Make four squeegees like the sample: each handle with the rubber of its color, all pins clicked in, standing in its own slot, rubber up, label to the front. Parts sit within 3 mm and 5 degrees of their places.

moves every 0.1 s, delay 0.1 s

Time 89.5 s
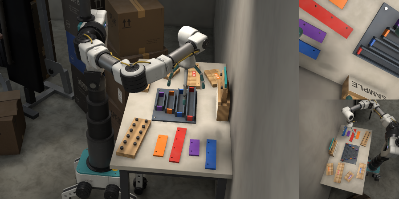C535 R540786678500600500513500599175t500404700i583548700m417548700e481725613

R499499501
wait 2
Re498496499
R499500502e497494498
Re497491498
Re496490497
Re496488497
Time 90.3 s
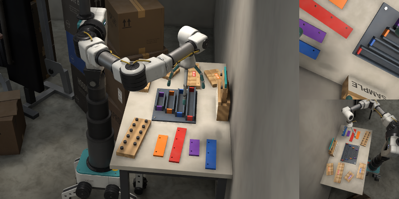C535 R540786678500600500513500599175t500404700i583548700m417548700e481723613

Re496486497
Re497484498
R499499501e497484498
Re496486498
Re496487498
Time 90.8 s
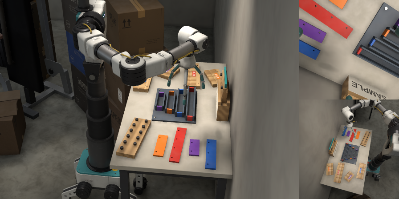C535 R540786678500600500513500599175t500404700i583548700m417548700e480717613

Re497486499
R499498501e497484499
Re497485498
Re498488499
Re498492499
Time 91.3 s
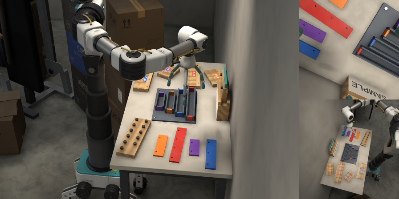C535 R540786678500600500513500599175t500404700i583548700m417548700e480711613

R499498501
hold
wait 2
R499498502
R499498503500499500500
R498499506502498500500
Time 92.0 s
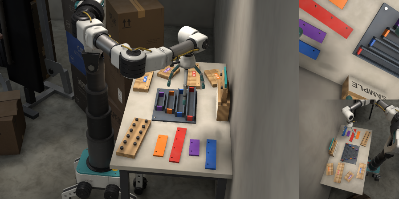C535 R540786678500600500513500599175t500404700i583548700m417548700e480708613

R496499510504496501500
R493500514506493501500
R491500519509490501500e494503496
R490501523511488501500e494502496
R488500528514486501500
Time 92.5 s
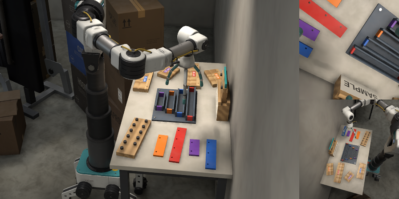C535 R538786683498600508504492600175t500404700i583548700m417548700e479709612

R487498532516484501500
R486496536519483500500e490510494
R486493540521482498500e490509494
R486490542524481496500e488509493
R486486544526481495500e486512492
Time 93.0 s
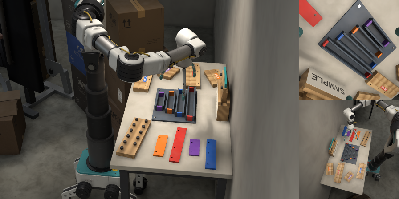C535 R533785699494595531481469593175t500404700i583548700m417548700e477712611

R488481544528481493500e486512492
R491476544529482490500e485512492
R494473543530484487500e484513492
R499468540531487484500e482512491
R504466536531490482500e481514491
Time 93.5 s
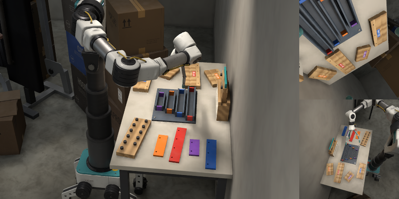C535 R529776718493577563454441566175t500404700i583548700m417548700e472717608

R510463530530493480500e480515491
R517463523529497478500e479515491
R523463516527501476500e479512491
R529466508524506475500e478512491
R535470499520511474500e476513491
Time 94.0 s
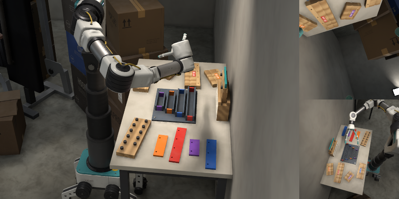C535 R535761730504549587433437539175t500404700i583548700m417548700e467721606

R542476490516516475500e477512492
R549483479512521477500e476512492
R556494469508528482500e478513494
R559506462505534493500e479515495
R555519461506538508500e484514497
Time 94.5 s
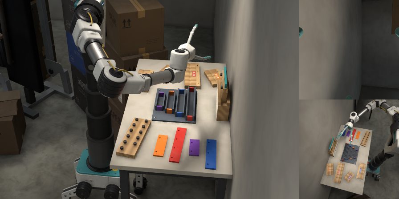C535 R555750725536523590423453543175t500404700i583548700m417548700e459725603

R546528467510539524500e492513500
R533537477515538539500e499513503
R520538488522538548500e506513506
R507540499526538553500
R496539506525537553500
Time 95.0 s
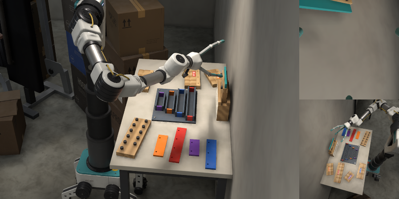C535 R576761710569530566473426562175t500404700i583548700m417548700e457729604

R487537510521535550500
R479533512513530545500
R472529512504523540500e525498512
R467524511494514534500e527495513
R463517509486504528500e527492513
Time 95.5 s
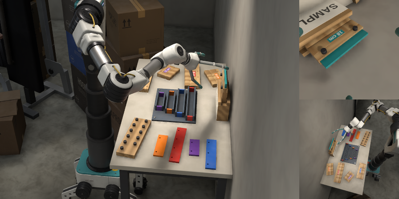C535 R570779712562565545556424532175t500404700i583548700m417548700e468733610

R459511507480494523500e527489513
R457504504477485519500e526486513
R456499502475477516500e525484512
R456493499475472514500e524482512
R458489498476469512500e523482512
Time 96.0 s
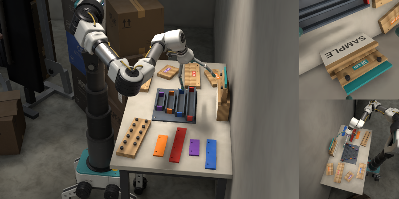C535 R553785713537588530569452554175t500404700i583548700m417548700e477729615

R461487496478468511500e520481510
R464486495481469511500e518482510
R468485494484471510500e514485508
R472485493486474509500e512488508
R475487493488477508500
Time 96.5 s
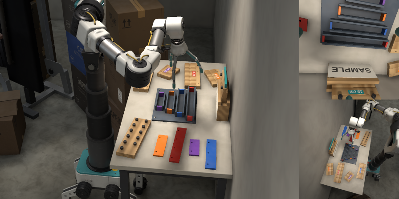C535 R535781709512599512539484591175t500404700i583548700m417548700e487721620

R479488494490480507500
R482490495492484506500
R486491496494488505500
R490493498495491503500
R494495499497495502500
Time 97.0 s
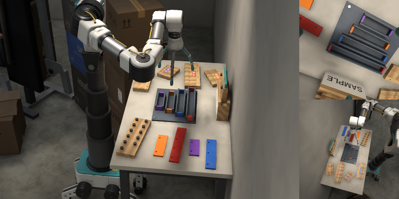C535 R527777706502600503517497598175t500404700i583548700m417548700e490718622

hold
hold
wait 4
R499499502
R498498503
hold
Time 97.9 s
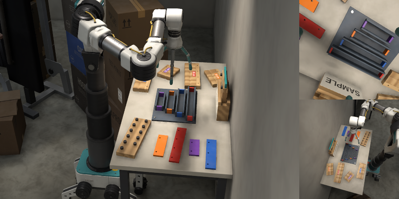C535 R526776705500600500513500599175t500404700i583548700m417548700e490717623

hold
hold
hold
B495505500
B487514500
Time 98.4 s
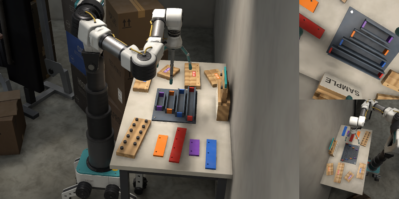C535 R525776706500600500513500599175t500404700i583548700m417548700e490717624

B478525500
B470534500
B463541500
B460543500
B460543500
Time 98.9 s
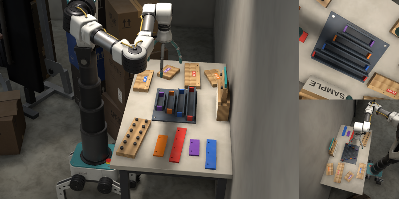C535 R512776725500600500513500599175t500404700i583548700m417548700e481717640

B462540500
B467534500
B474526500
B483517500
hold
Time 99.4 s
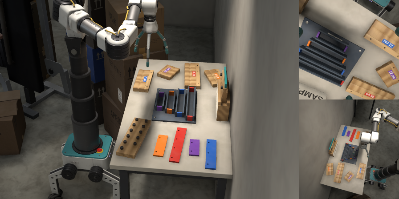C535 R496775747500600499513501599175t500404700i583548700m417548700e461717663

hold
hold
hold
hold
hold
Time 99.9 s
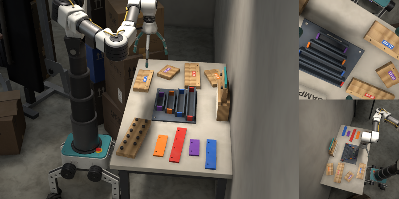C535 R496776745500600500513500599175t500404700i583548700m417548700e461717662

hold
hold
hold
hold
hold
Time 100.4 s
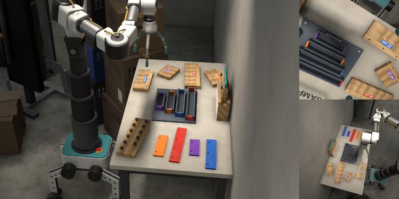C535 R497776747500600500513500599175t500404700i583548700m417548700e462717664

hold
hold
R503502507500504500500t500503500i498499500m502499500
R508506513500508500500t500508500i493496500m507496500
R518514525500517500500t500512500i490494500m510494500
R527521537500525500500t500511500i490494500m510494500
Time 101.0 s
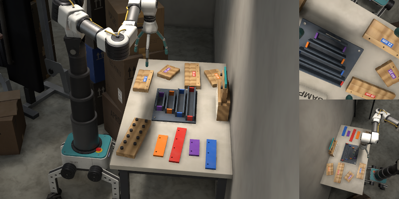C535 R498776748500600500517500599172t500408700i580546700m420546700e463718665

R535527548500532499500t500503501i496498501m504498501
R541531555500537499500t500515502i480489503m519489503
R543534558500540499500t500503500i497499500m503499500
R544534559500541499500t500510501i487493502m513493502
R544535560500542499500t500495498i508504497m492504497
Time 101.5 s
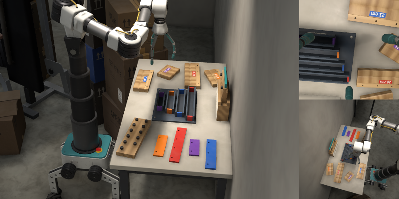C535 R512787765499600500557500582130t500426701i560535702m439535702e475725683

R544536560500541499500i506503498
R543540558500540498500
R541544554500538498500e511520566
R538551550500536498500e505521564
R535556546500533498500e501522565
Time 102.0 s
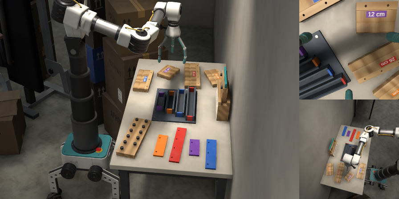C535 R532805791499600499594501533145t500421699i569540700m431539699e484735716

R531556540500529498500e496521562
R525551534500524498500
R519539525500518498500
R512527517501512498500
R507515509
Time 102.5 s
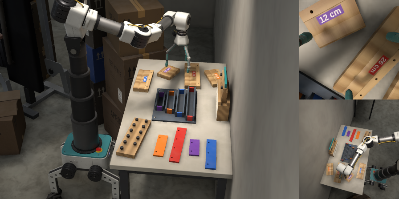C535 R543825805499600499600501499145t500421699i569540700m431539699e483741736

hold
R501501502500501499500
hold
hold
hold
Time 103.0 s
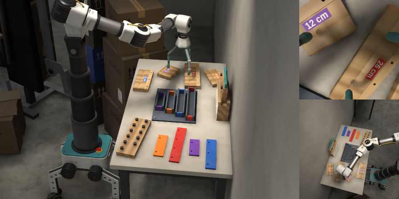C535 R545829807500600500600500494145t500421699i569540700m431539699e482743740

B504500500
B517500500
B532500500
B542499500
B544499500
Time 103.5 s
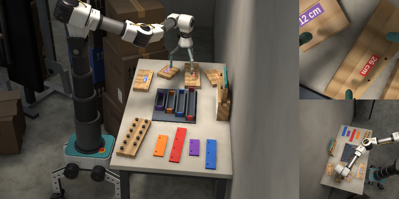C535 R554828806500600500600500494145t500421699i569540700m431539699e494743739

B538499500
B525499500
hold
hold
hold
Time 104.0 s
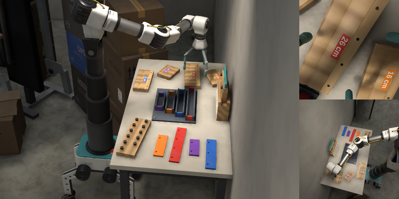C535 R569829803500600500600500494145t500421699i569540700m431539699e506743737

hold
hold
hold
hold
R498503500
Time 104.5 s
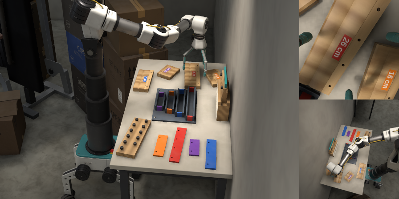C535 R568829803500600500600500494145t500421699i569540700m431539699e505743737

R498509498
R497517497
R496523497
R496525498
R498523499
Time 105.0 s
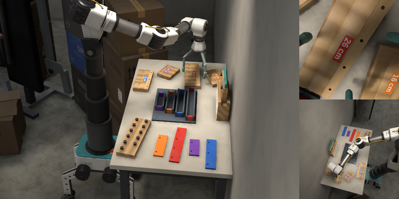C535 R568833802500600500600500494145t500421699i569540700m431539699e504745737

R499517500
R499511500
R499505501
hold
R499500501
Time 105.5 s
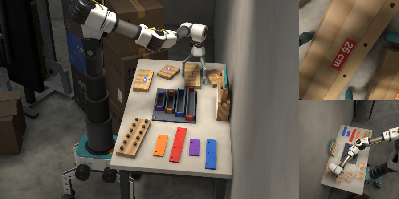C535 R567840802500600500600500494145t500421699i569540700m431539699e502748739

hold
hold
Rt500506500i495497500m506497500
Rt500512500i490494500m511494500
Rt500513500i490494500m512494500
Rt500499500i490494500m512494500
